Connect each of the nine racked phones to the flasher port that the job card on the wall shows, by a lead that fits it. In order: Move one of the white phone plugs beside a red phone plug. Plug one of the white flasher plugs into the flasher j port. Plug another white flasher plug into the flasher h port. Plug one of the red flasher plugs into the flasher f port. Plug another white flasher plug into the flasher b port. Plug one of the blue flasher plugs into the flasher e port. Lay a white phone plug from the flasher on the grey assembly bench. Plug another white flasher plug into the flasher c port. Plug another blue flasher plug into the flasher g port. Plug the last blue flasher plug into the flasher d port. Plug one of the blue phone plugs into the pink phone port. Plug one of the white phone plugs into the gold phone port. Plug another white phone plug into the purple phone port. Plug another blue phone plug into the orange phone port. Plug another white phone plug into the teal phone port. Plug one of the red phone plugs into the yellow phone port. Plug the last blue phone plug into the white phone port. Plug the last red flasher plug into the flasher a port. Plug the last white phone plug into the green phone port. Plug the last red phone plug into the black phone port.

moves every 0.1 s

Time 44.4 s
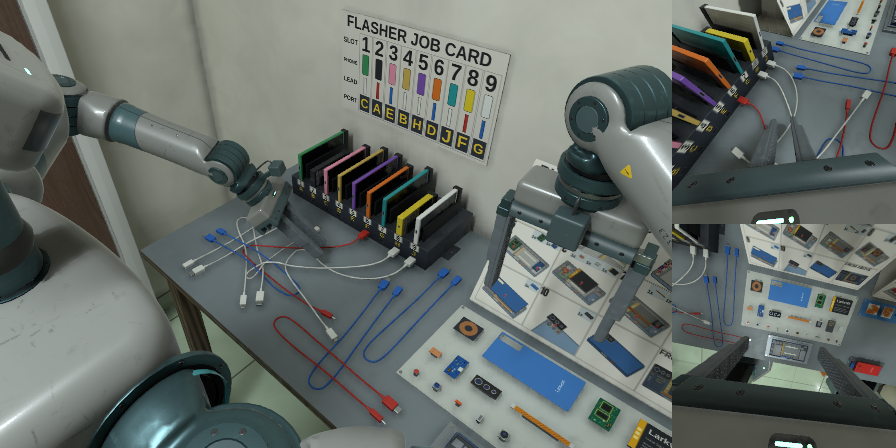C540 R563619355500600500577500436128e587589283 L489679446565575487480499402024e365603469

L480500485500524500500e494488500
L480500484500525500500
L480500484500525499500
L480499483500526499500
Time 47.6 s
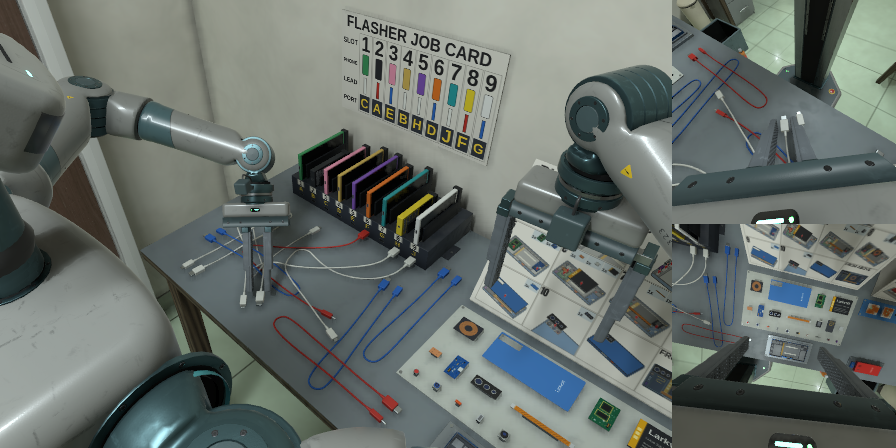C540 R563619355500600500577500436128e587589283 L459683421501579439400500499024e377606471

L499509498
L499505499501500500500
hold
hold
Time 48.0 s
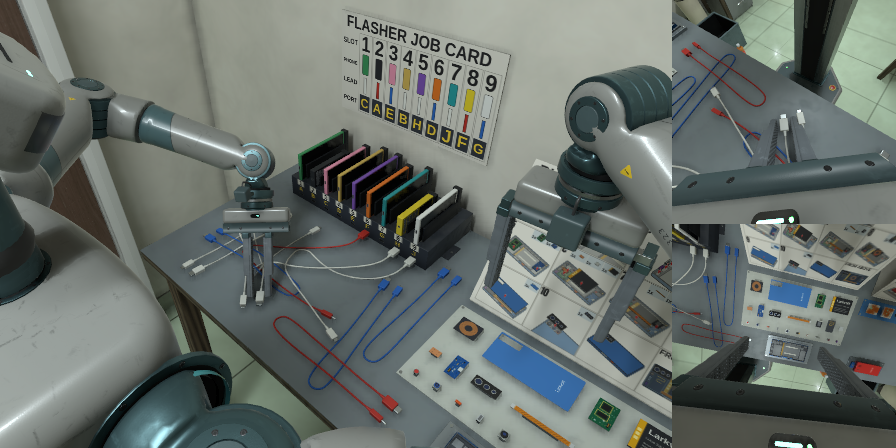C540 R563619355500600500577500436128e587589283 L459686421501581441400500499024e377606471

L499499500500500500476
hold
hold
hold
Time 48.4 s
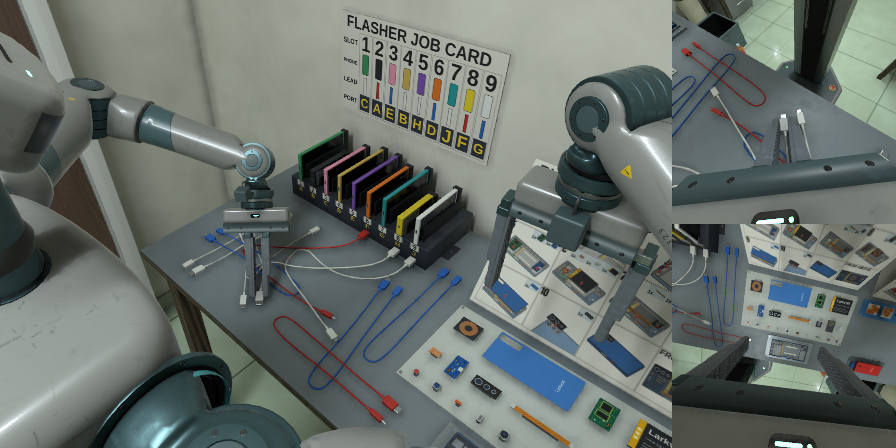C540 R563619355500600500577500436128e587589283 L459686421501581441400500499015e377606471

hold
hold
L502493500500496500500
L506487500500491500500
